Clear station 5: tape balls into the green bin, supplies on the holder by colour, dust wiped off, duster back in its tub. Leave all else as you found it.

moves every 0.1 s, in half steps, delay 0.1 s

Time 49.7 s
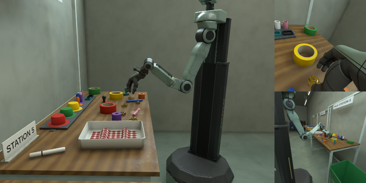C512 R487584623478597487451500587046t519524649i531589650m509589650r486549579e591571623

R502544500t500511500i500489500m500489500
R502524500t500510500i500489500m500489500
R500506500t500509500m500494500
Rt500504499i500492499m499493499
Rt500506499m499494499
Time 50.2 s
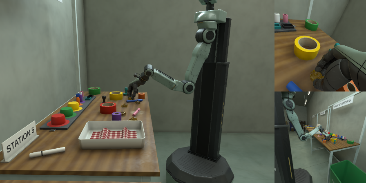C512 R487593623478597487451500587018t520538649i531574651m509575651r486549579e596573624

Rt501510497i499493498m499493498r500500499
Rt502520494i498490497m500491496r500500496
Rt502523492i497488496m500490495
R500498498t501518494i498490497m500492496r500500496
R500478500t501513496i499493498r500500497
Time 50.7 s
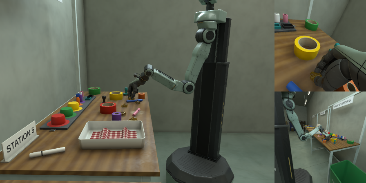C512 R487593623478597487451500587004t520545647i531568650m508569649r486549576e596573624

R500452500t501510497i499494498m499495498r500500497
R500434500t501509497r500501497
R500428500500498500500t501507498i499495499m499496499r500501497
R500436500t501505499i499496499m500497499r500501497
R500452500500500500500t501504499i499497499r500501497
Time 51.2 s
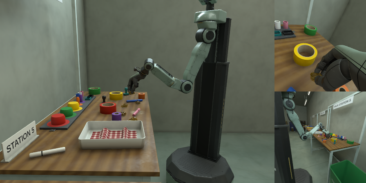C512 R487580623477597487451500587002t519546647i531567650m508568649r486549571e590571623

R498474500t501504499m500498499
Rt500503499i500498499
R500500500t500502500m500499500r500500502
Rt500501500i500498500r500499503
R501498504i500499500r500499504
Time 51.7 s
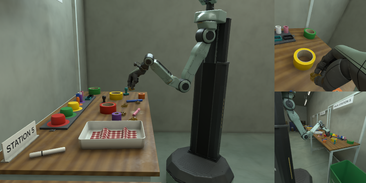C512 R487573623477597487451500587005t519544648i531567650m508568649r486550569e587570622

R498484526500496498500r500499504
R496472552503492496500r500500504
R493476584505488497500t500501500r500500503
R491488610505486495500r500500503
R490496622507484495500m500499500
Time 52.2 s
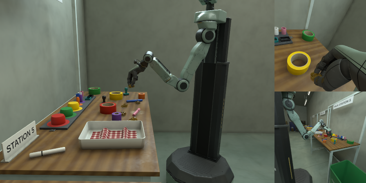C512 R487569634480597488446499584006t519543649i531567650m508569650r486549575e584569626

R490498622507484495500
R492504620507484495500r500499501
R492508618507484495500
R493518616507484495500r500500501
R491530616507484495500r500500501
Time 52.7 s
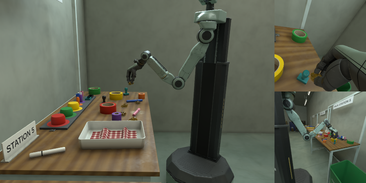C512 R485570668488599490433499574006t519542649i531567650m508569650r486548578e581567641

R491542612507484495500
R492550606507486497500
R493566598507488497500
R492578590507488497500
R494586582507488497500
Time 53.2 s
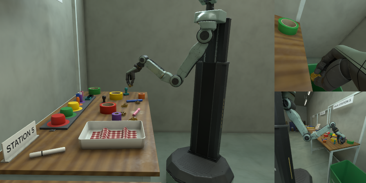C512 R483582699495600494423500563006t519542649i531567650m508569650r486548578e581565653

R495594576507490497500
R494600570504490499500
R494600564504490499500
R495596558504492499500
R496594550504494499500
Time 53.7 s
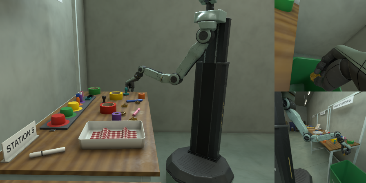C512 R481608720499600497416501554006t519542649i531567650m508569650r486548578e581562662

R497592536504496501500
R497594520504498501500
R497588508
R498576500
R501550496
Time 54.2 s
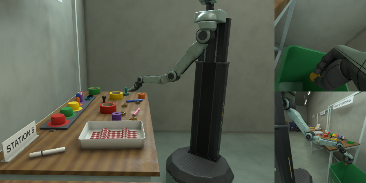C512 R481634730501600499414501551006t519542649i531567650m508569650r486548578e576557669

R501520494
R499502496
hold
hold
hold
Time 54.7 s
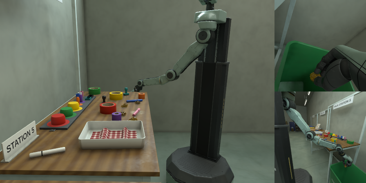C512 R481640730500600500414500551006t519542649i531567650m508569650r486548578e575555670

Rt500501500
R500498498t500495500i500506500m500506500r500500501
Rt500487500i500514500m500514500
Rt500483500i500515500m500516500
Ri500515500m500514500
hold
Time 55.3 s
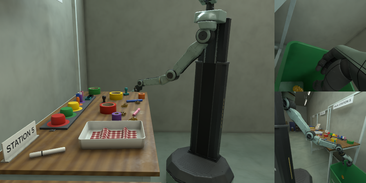C512 R481640729500600500414500551034t519529649i531581650m508583650r486548579e575556670

hold
hold
hold
hold
hold
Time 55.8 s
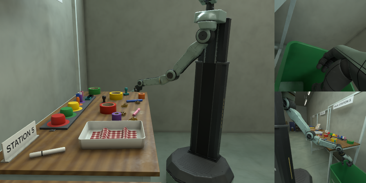C512 R481640729500600500414500551044t519525649i531587650m508588650r486548579e575556670

hold
hold
hold
hold
R500466500
R500430500
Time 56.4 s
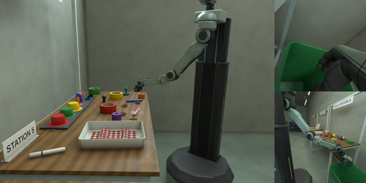C512 R481640729500600500414500551044t519525649i531587650m508588650r486548579e575556670

R501412492500498500500t501496500i500504500m500503500
R503410480t501493500i500507500m500507500
R506410462500496500500i500507500
R508412447498494500500
R510410435498492498500
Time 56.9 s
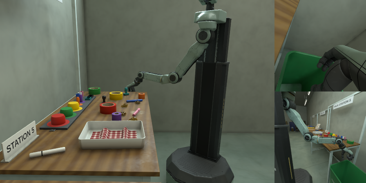C512 R481617725499600501413499550055t520519649i531593650m508594650r486548579e581561664

R511406427498490498500
R512408421498490498500
R513410417498490498500
R513414411498490498500
R514420405498490498500
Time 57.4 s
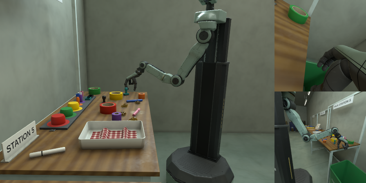C512 R484592705499600501409499542058t520518649i531595650m508595650r486548579e584565656

R515430399498488498500
R516440393498488500500
R517450387498488500500
R518458383498486498500
R518466381498486498500
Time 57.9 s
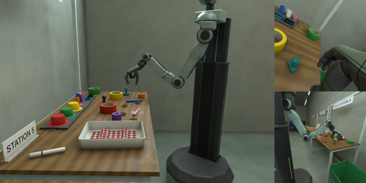C512 R488573677499600501405498533058t520518649i531595650m508595650r486548579e584568647

R516476379498486498500
R517484377498486498500
R519490377498486498500
R519496377498486498500
R519498377498486500500
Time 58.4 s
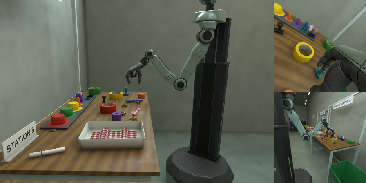C512 R493567643500600501402499520058t520518649i531595650m508595650r486548579e585569636

R519502377498486500500
R519504377498486500500
R517504377498486500500
R516506381498486500500
R514520405498488500500
